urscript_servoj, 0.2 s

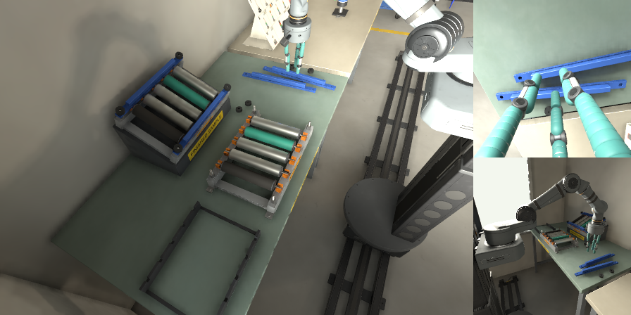R joints -19 36 50 83 -15 56 28, 627 -76 113, -1 0 -100, 86 51 -1, 36. Torso joints 866. Base. Camera 331 877 799, 35 -49 -80, -88 -47 -10
servoj([-0.3315, 0.6233, 0.8724, 1.4415, -0.2626, 0.9721, 0.4930])
rq_move(182)
set_torso([0.866])
set_base([0.000, 0.000, 0.0000])

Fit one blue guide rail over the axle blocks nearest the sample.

servoj([-0.3348, 0.6219, 0.8734, 1.4398, -0.2668, 0.9715, 0.5012])
set_base([0.000, -0.013, 0.0000])
